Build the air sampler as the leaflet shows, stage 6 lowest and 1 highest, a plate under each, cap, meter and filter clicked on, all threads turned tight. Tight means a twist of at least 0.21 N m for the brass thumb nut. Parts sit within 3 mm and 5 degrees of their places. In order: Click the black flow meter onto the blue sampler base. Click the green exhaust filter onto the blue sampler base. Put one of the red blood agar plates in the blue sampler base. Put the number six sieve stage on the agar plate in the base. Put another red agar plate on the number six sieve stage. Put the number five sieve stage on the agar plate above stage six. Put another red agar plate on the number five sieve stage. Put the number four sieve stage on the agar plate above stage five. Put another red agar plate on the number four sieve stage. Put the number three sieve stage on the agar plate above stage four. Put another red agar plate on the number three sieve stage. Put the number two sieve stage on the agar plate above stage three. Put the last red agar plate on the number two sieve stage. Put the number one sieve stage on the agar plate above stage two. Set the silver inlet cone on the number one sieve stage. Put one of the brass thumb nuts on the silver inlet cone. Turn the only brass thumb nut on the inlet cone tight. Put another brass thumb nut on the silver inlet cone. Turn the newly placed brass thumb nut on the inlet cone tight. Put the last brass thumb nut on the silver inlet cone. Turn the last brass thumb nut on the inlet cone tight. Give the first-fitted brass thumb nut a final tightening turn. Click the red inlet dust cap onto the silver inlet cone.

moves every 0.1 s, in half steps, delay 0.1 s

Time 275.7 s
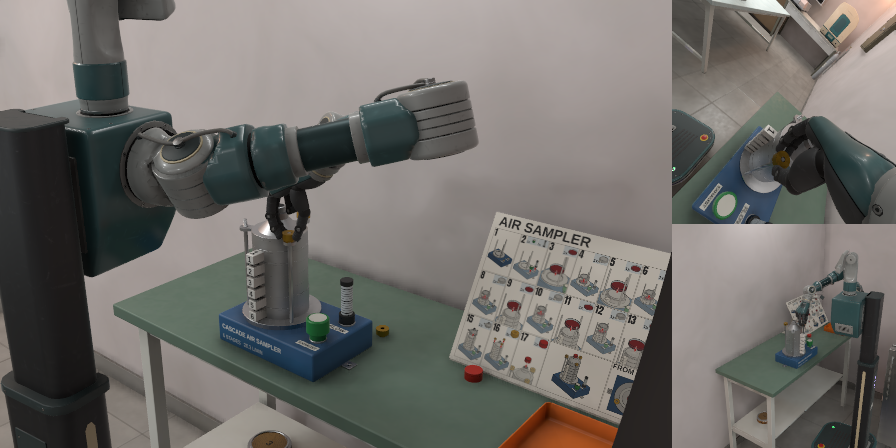C521 R478629581500600499421500561019t516531623i524564625m506566625r490543556l478542551e533556500

Ri500502500m500502500
R498500500500490498500t501500500i500503500m500503500e506524496
R498500500500456498500t500499500i500503500m500503500e511548517
R498500500500422498500t499494500i500506500m500506500r500499502l500499501
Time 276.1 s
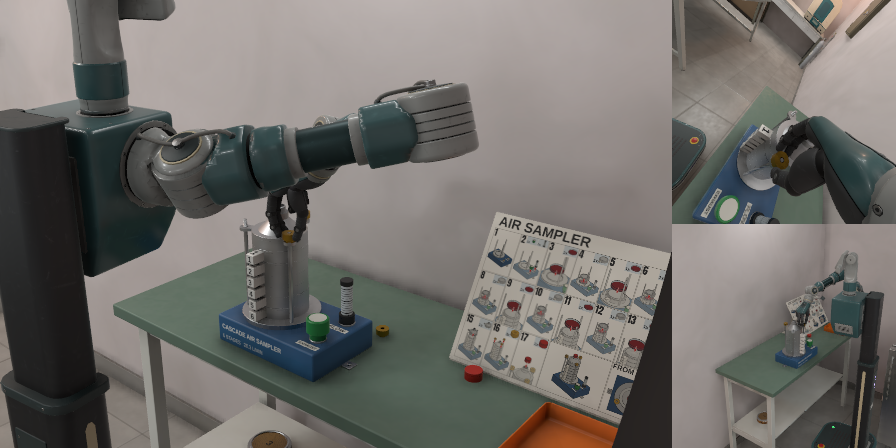C521 R478629582500600499425500566024t516527624i524566625m506567625r490543556l478542551e533558498

R498500500500400500500t499492500r500498504l501498503
R496500500500392500500t499494500i500504500r500497505l501497504
R496500500500390500500r500499506l501499505
R496500500500392500500i500502501
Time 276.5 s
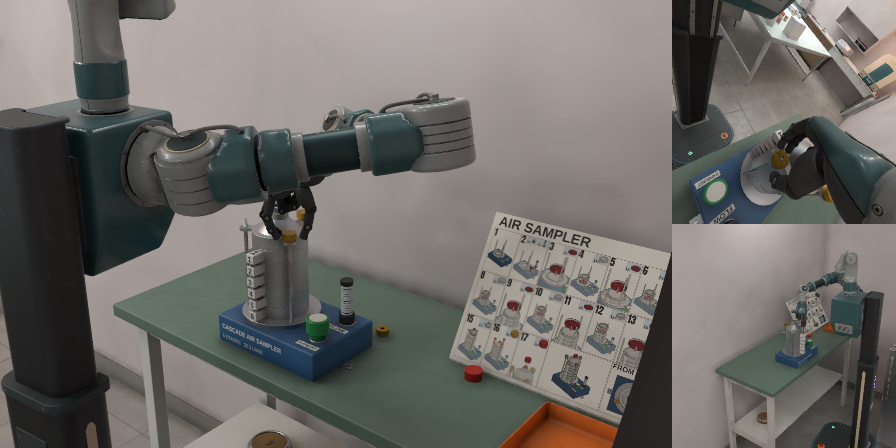C521 R479629582500600500400500506036t515521624i524572625m506573625r490541559l479540554e535564512

R496500498500392498500r500500502l500499503
R496500500500392498500r500500502l500500502
R498500500500392498500r500500502l500500502e468484588
R498500500500392498500r500500502
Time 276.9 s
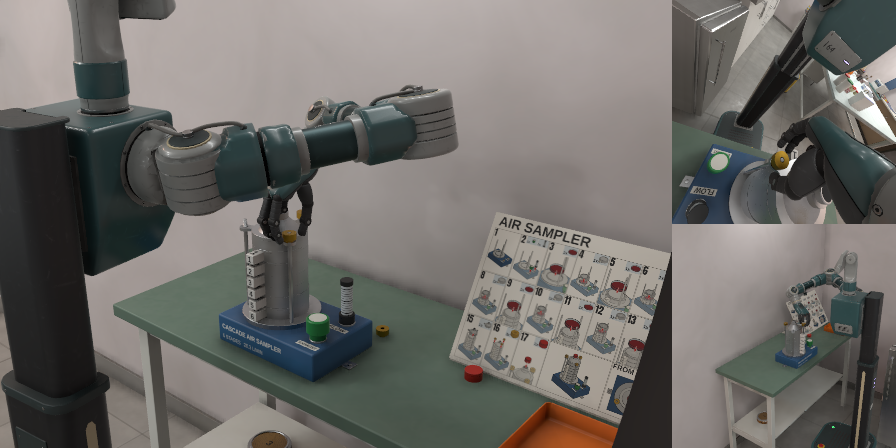C521 R478629582500600500419500442038t515520624i524574626m506573625r490541563l479539558e531565532

R498498500500392498500r500500502
R496498500500392498500e464476561
R496500500500392498500e456440553
R496500498500392498500e453430543
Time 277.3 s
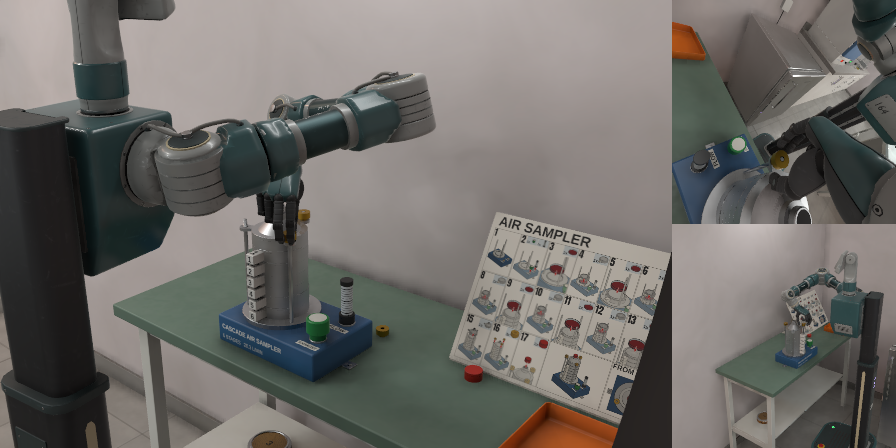C521 R478629582500600500494500400038t515520624i524574626m506573625r490541566l478539559e524561547

R496498500500392498500e456432529
R496498500500392498500e465442516
R496500500500392500500t499499501
R496500498500392500500e495478490
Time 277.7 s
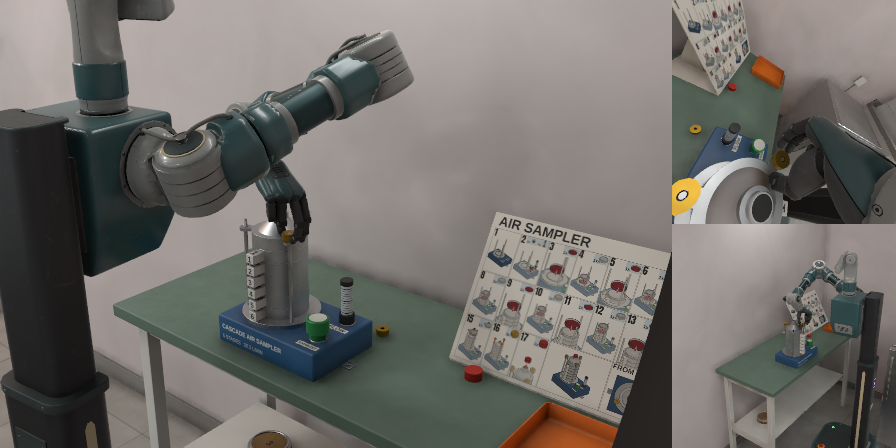C521 R478629583500600500559500419038t515521624i524574626m506573625r490541566l478539559e515547554

R498500498500394500500
R496498498500398498500t500502500i500497500m501499501
R496498498500432498500t500508500i500494500m501493501
Rt500506500i500494500m500490500
